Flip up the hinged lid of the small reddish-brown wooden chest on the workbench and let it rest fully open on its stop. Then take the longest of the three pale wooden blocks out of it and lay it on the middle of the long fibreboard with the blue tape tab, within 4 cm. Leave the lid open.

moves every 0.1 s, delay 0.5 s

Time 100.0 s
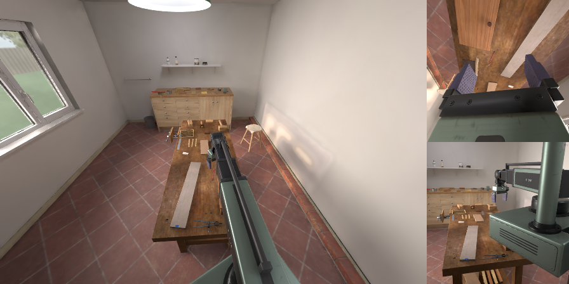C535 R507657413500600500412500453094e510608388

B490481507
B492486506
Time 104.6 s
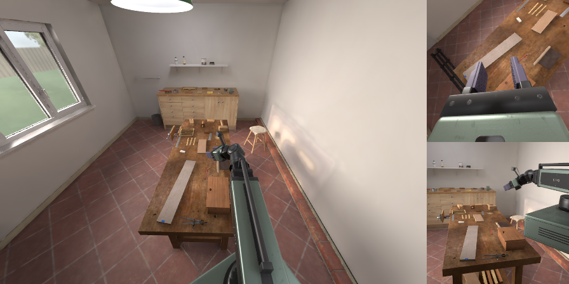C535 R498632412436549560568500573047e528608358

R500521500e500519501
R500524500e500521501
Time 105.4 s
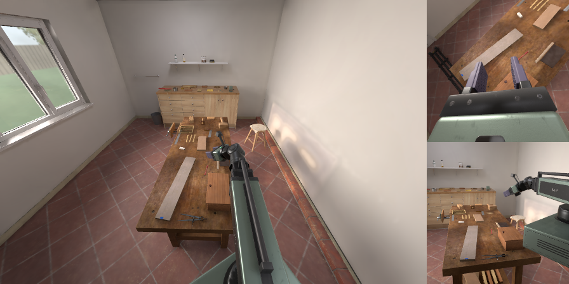C535 R498632412437549559568500573047e528607358

R500526500e500521500
R500525500e500521500
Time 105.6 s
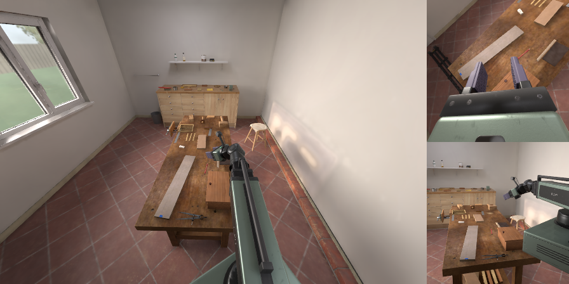C535 R498632412437550559568500573047e528607358

R500525500e500521500
R500525500e500521500
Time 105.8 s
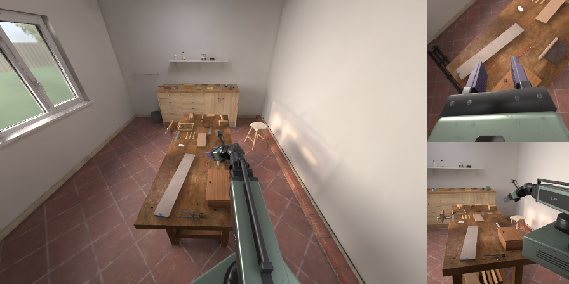C535 R498632412437550559568500573047e528607358

R500526500e500521500
R500526500e500521500
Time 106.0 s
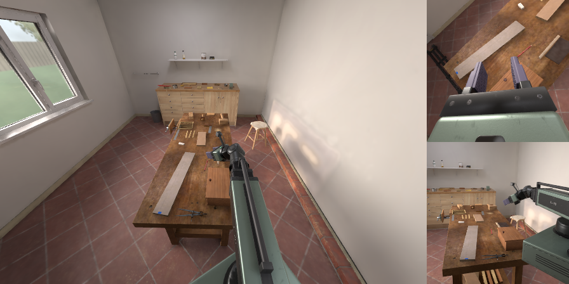C535 R498632412437550559568500573047e528607358

R500525500e500521500
R500525500e500521500
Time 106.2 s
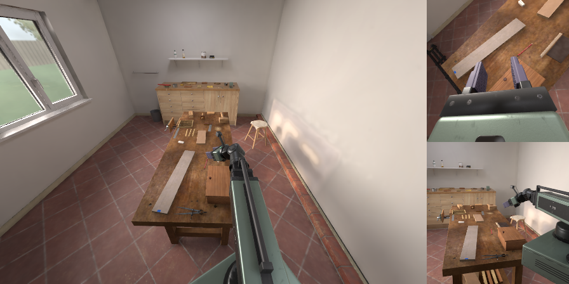C535 R498632412437550559568500573047e528607358

R500525500e500521500
R500525500e500521500
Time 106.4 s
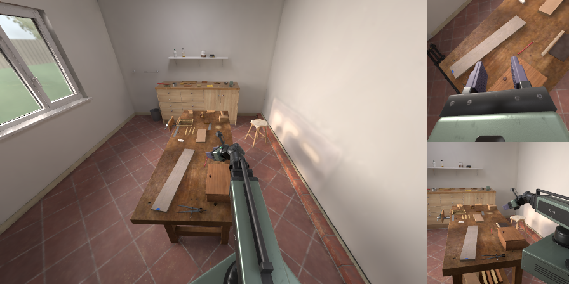C535 R498632412437550559568500573047e528607358

R500524500e500521500
R500525500e500521500
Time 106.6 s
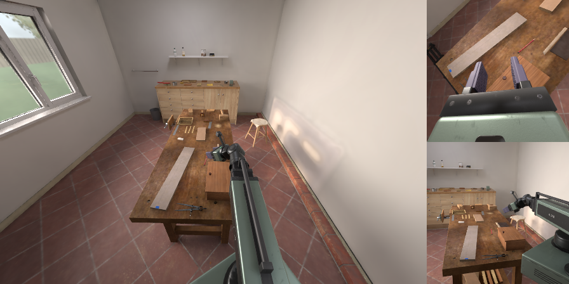C535 R498632412437550559568500573047e528607358

R500526500e500521500
R500525500e500521500
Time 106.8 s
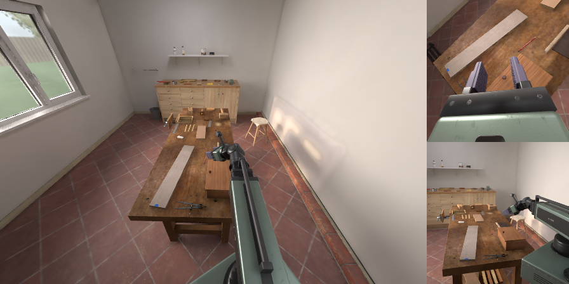C535 R498632412437550559568500573047e528607358

R500525500e500521500
R500525500e500521500
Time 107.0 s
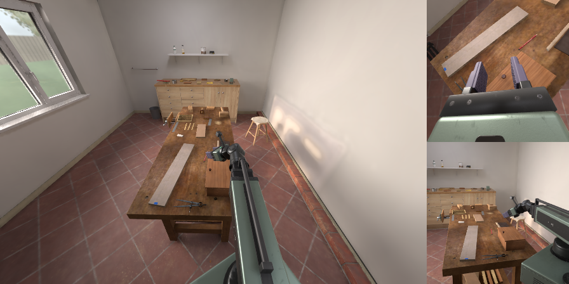C535 R498632412437550559568500573047e528607358

R500525500e500521500
R500524500e500521500
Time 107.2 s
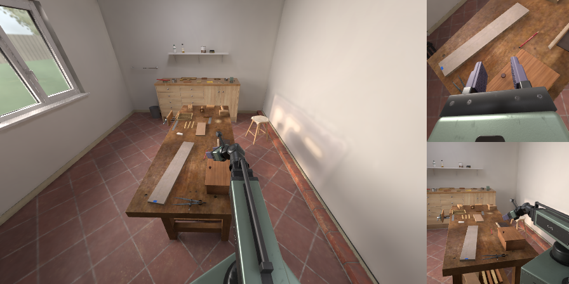C535 R498632412437550559568500573047e528607358

R500522500e501521499
R500519500e501521499
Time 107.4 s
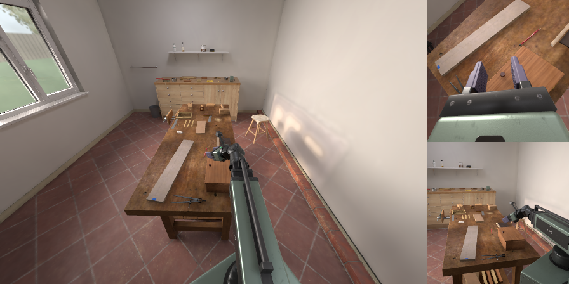C535 R498632412437550559568500573047e528607358

R500514500e501516499
R500509500e500509500
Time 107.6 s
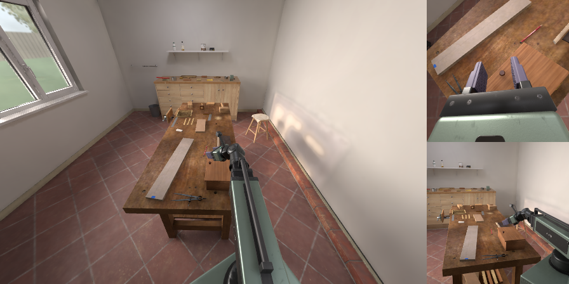C535 R498632412437550559568500573047e528607358

R500504500
hold
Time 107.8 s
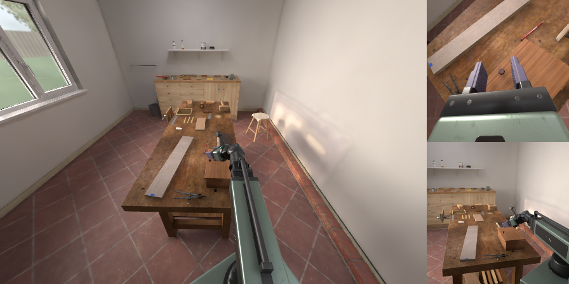C535 R498632412436550559568500573047e528607358

hold
R498505502498500498497
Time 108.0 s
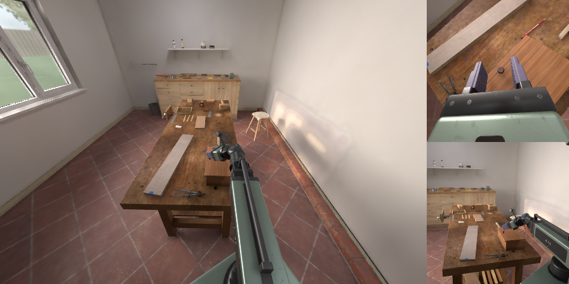C535 R498631412436548560568500573047e528607358

R496509504496500495492
R494511506495500495500
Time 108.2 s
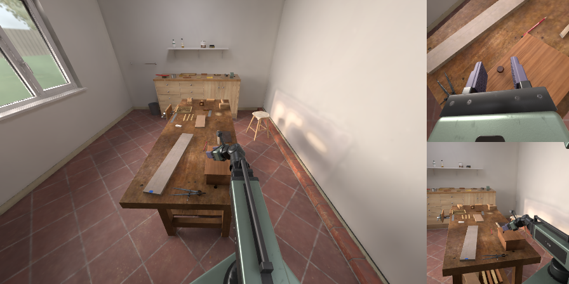C535 R498631412436548560568500573047e528608358

R494511506495500494491
R495512505495500494500
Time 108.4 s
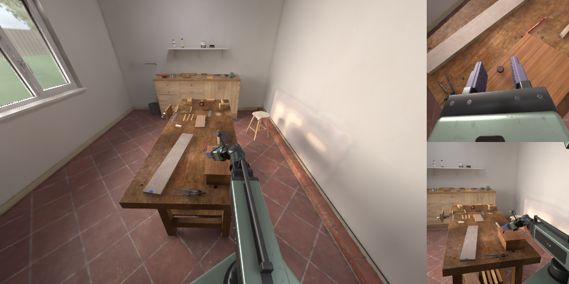C535 R498631412436548560568500573047e528608358

R496511504495500494496
R497509503495500495500
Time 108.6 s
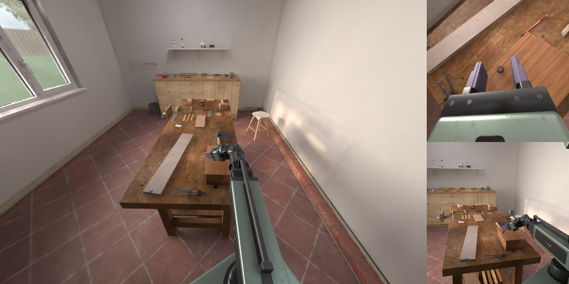C535 R497633412437551559568500573047e528608358

R498506501496500497500
hold
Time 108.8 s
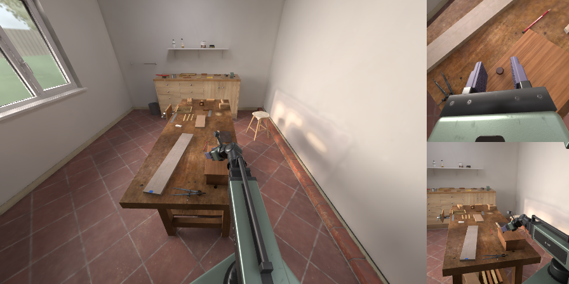C535 R496635414439556556568500573041e526608361

R500500500500500499500
R500500500
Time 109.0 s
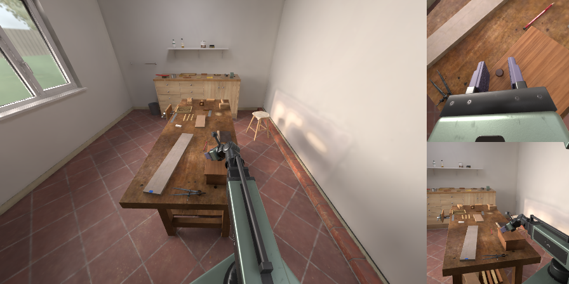C535 R495637415442561554568500573034e524608363

R500500500500500500491
hold
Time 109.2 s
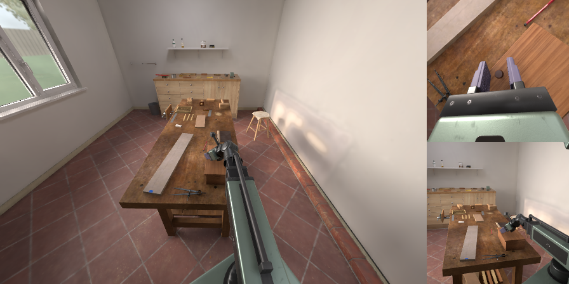C535 R494639415444564552568500573034e523608365

hold
hold
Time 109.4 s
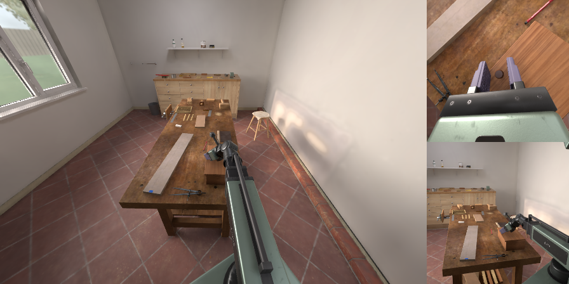C535 R494640415444565552568500573034e522608365

R500500500500500500492
hold
R500500500500500500492
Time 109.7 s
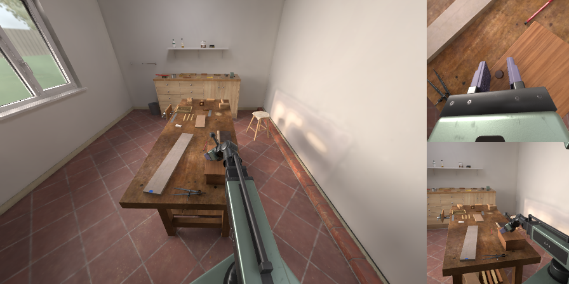C535 R494640415445565552568500573034e522608365

hold
R500500500500500500492
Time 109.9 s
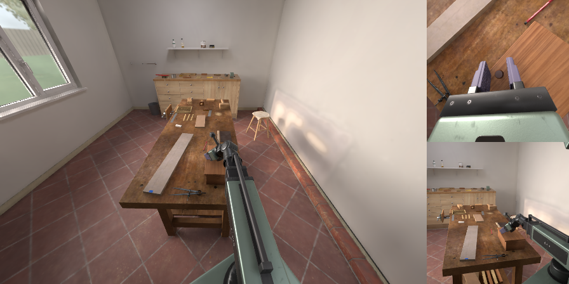C535 R494640415444565552568500573026e522608365

hold
hold
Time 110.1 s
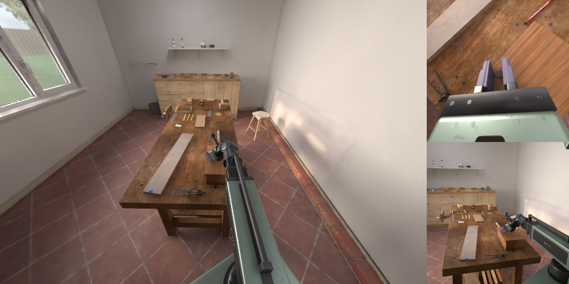C535 R494640415444565552568500573018e522608365

hold
R500497500500499502500
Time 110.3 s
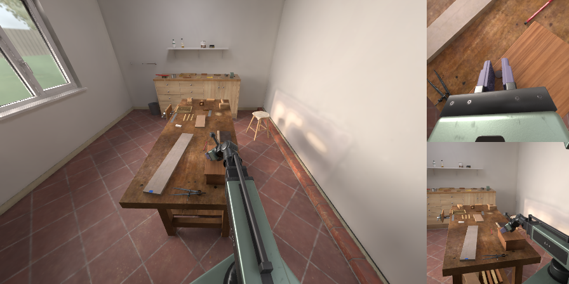C535 R494640415444565552568500573017e522608365

R501494500501497505500
R502489499502494509500
R504486499502493512500
R505484500502492513500
R506483500502492514500
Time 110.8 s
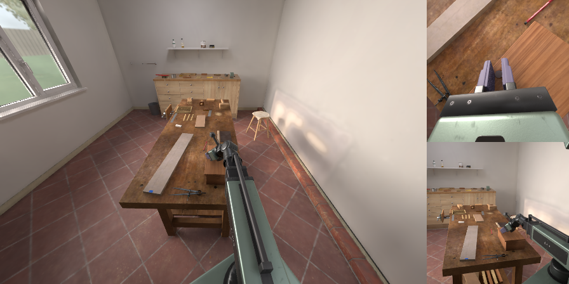C535 R494640415444565552568500573017e522608365

R508482500502492514500
R510481499502492513500
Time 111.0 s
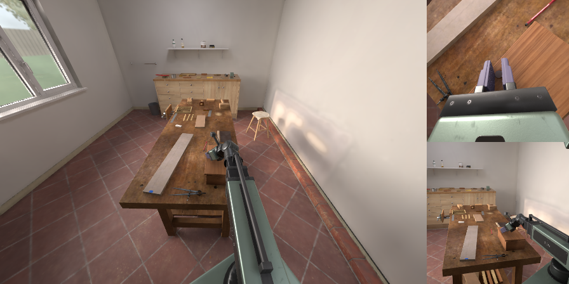C535 R494638415441563551567502574017e523608365

R512480499501491513500
R513480499501491512500
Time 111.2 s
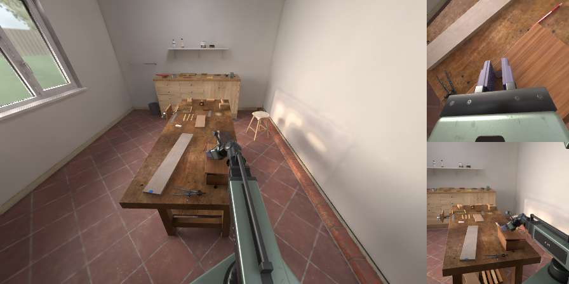C535 R495635415433557549563507578017e527608366

R516480500502491512500
R519479499502491513500
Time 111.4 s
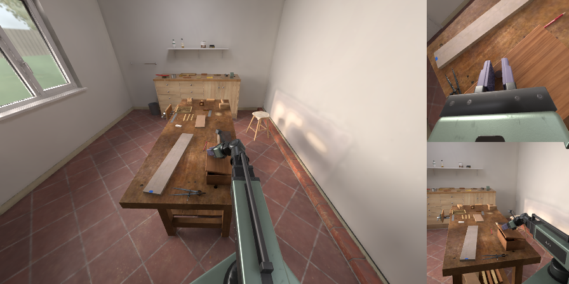C535 R496631415425549545557512581017e531608368

R522480499502491512500
R524482499502492511500
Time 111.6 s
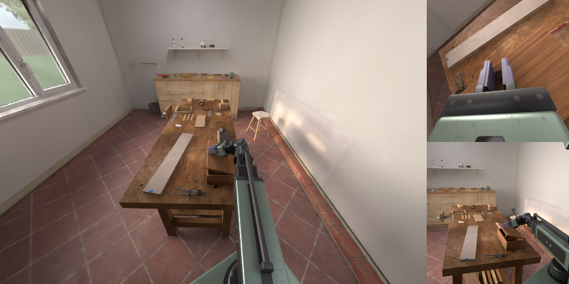C535 R498627414418540541551516585017e536608369

R527484499502492510500
R528486499502493508500
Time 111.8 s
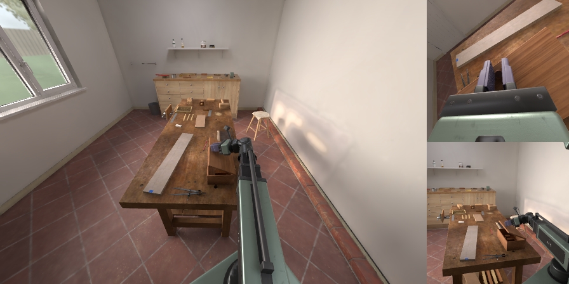C535 R501623414412532535543520588017e540608372

R529489499501494507500
R530492499501494505500
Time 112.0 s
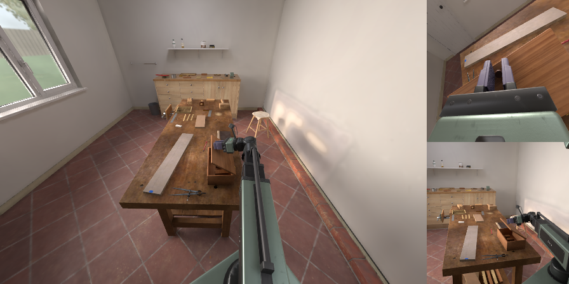C535 R505619414407522529534523591017e546608375

R530495498500494503500
R530498498499494501500
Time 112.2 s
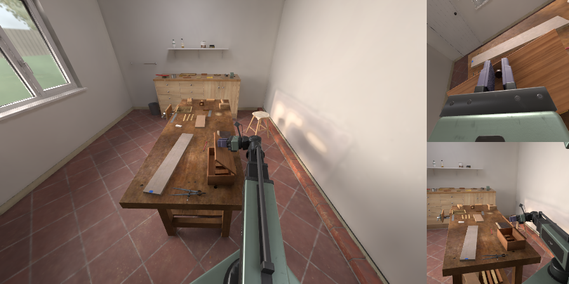C535 R510615413404514524526525593017e551608378

R530502498500495499500
R529505499500496498500
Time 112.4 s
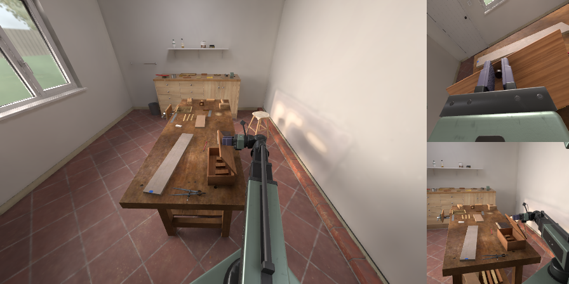C535 R516611413402507518519525595017e557608380

R522506499500498497500
R515506499500500497515
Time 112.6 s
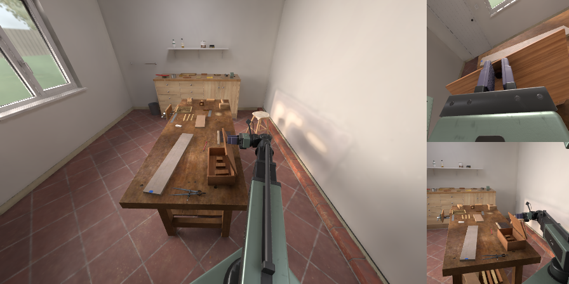C535 R523609413401503514514525596017e563608382

R507504499
hold
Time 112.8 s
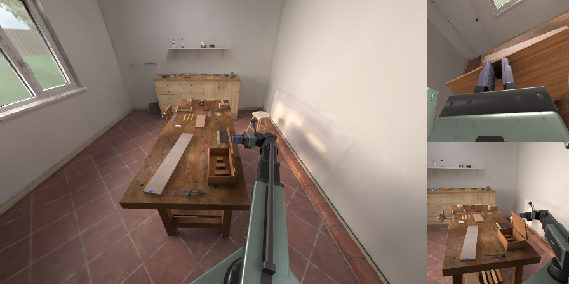C535 R530609412400502509509526596017e569608384

hold
hold
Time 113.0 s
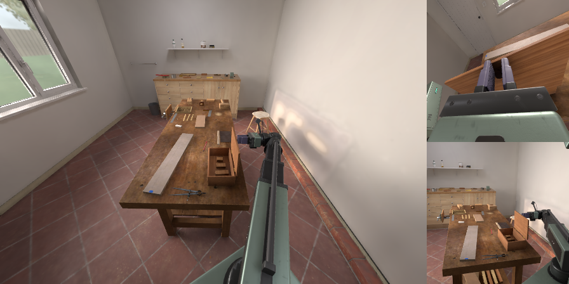C535 R536609412400502506506525596017e575608386

hold
R500500500500500499503
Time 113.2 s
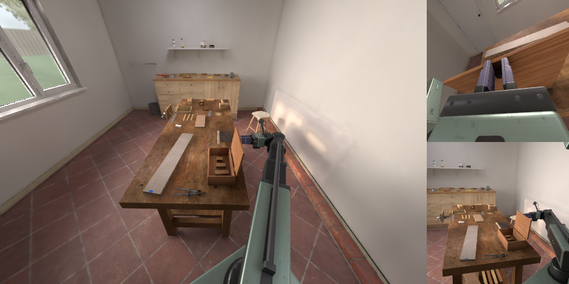C535 R540610412400504506507525597017e578608386

R504500500
R508500500500501500508
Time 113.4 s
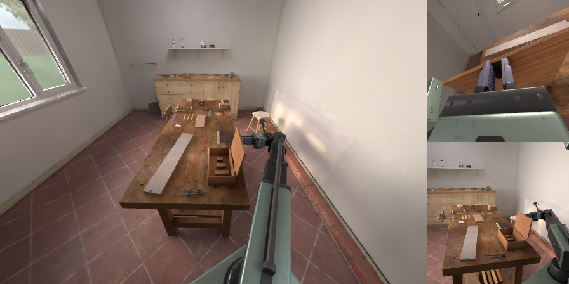C535 R540610412400505506507525597019e579608386

R512500500500502500500
R515500500500503500506
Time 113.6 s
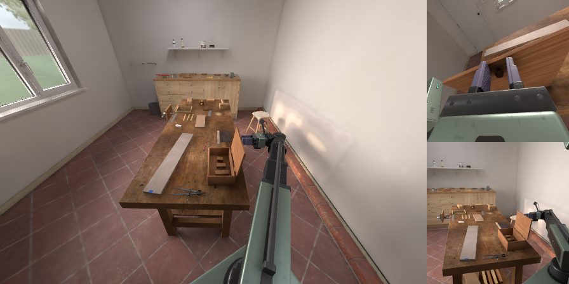C535 R540610412400505506507525597032e579608386

R516500500500503500500
R514500499500503500500
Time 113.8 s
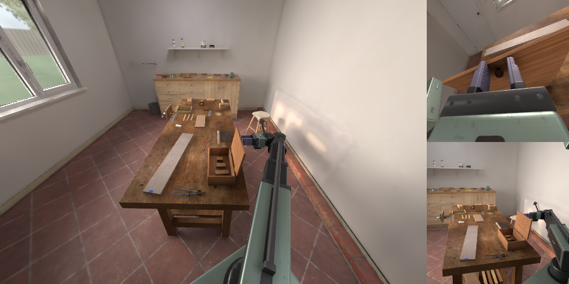C535 R540611412400506506507525597035e579608386

R508500499
hold
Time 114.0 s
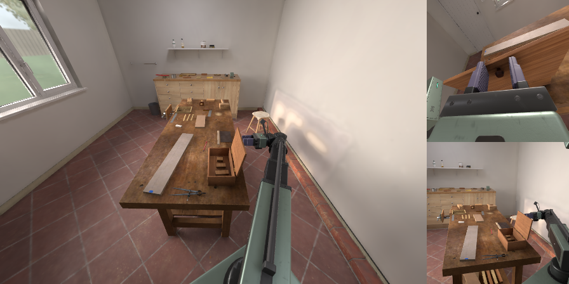C535 R542611412400506507508525596043e580608386

hold
hold
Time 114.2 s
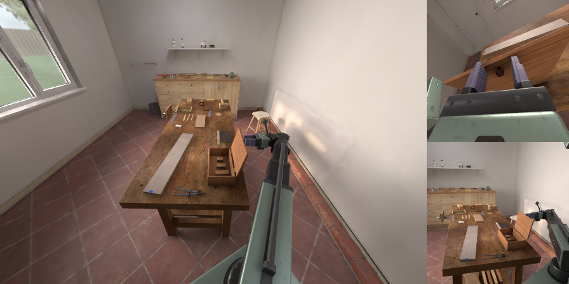C535 R545611412401506509510525596049e583608385

R500498500
R500493500e500494501
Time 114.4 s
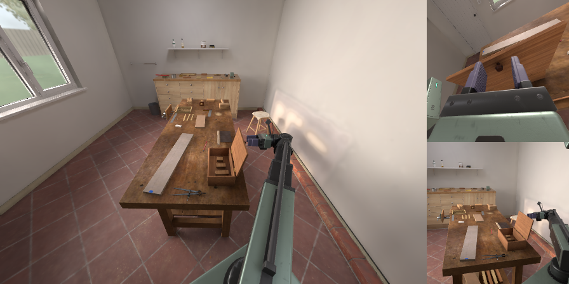C535 R549611411401506511512525596049e585608384

R500486500e500487501
R500480500e500481501
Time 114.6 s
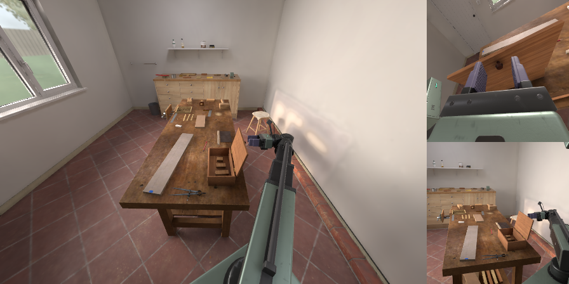C535 R549611411401506512513525596049e586608383

R500474500e500479501
R500471500e500478501
R500473500e500479501
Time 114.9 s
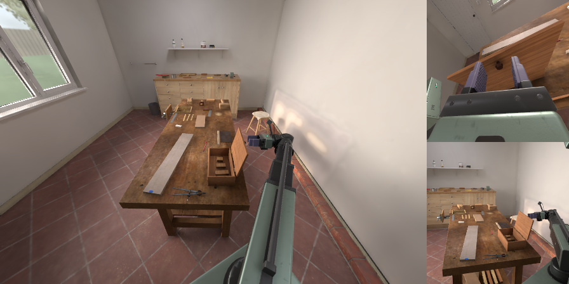C535 R549611411401506511513525596049e586608383

R500475500e500479501
R500476500e500479501
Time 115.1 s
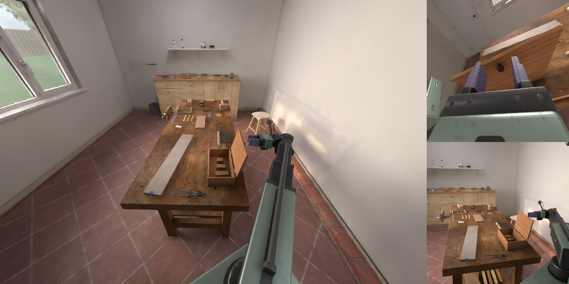C535 R549611411401506511513525596049e586608384

R500475500e500479501
R500476500e500479501
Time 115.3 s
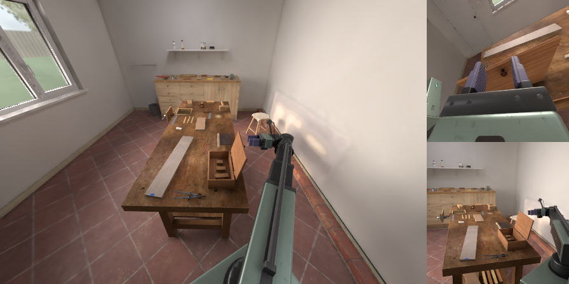C535 R549610411401505511512525596049e586608384

R500476500e500479501
R500480500e500479501
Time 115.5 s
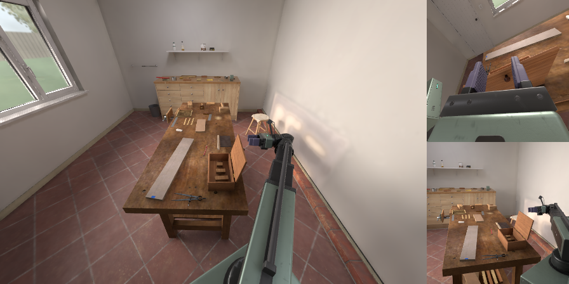C535 R549610411401504511512525596049e586608384

R500486500e500484501
hold
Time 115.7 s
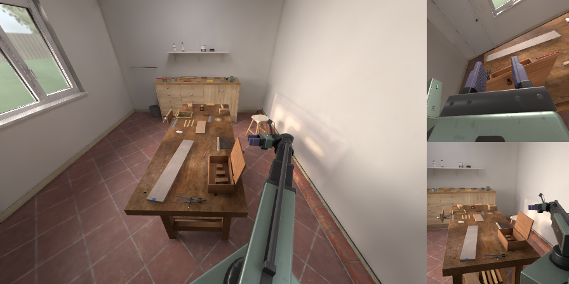C535 R549610411401504511512525596049e586608384

hold
R498501500
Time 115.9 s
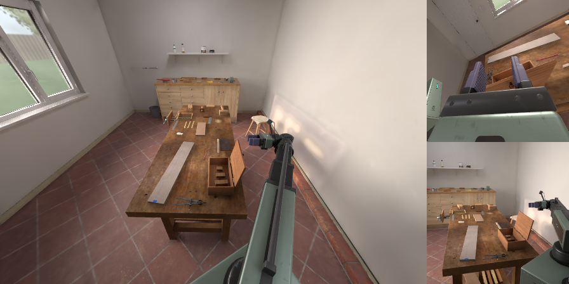C535 R549610411401504511512525596049e586608384

R487503498500499498500
R474507496500499496500
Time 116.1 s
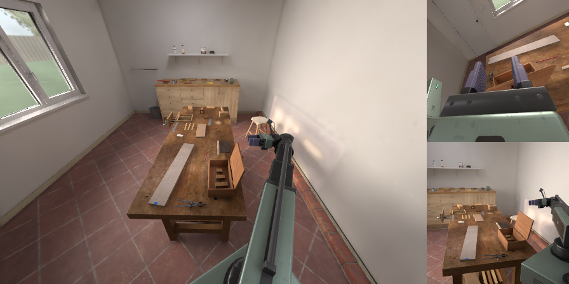C535 R549610411401505511512525596049e586608384

R462511495501499494500
R455514493501498492500
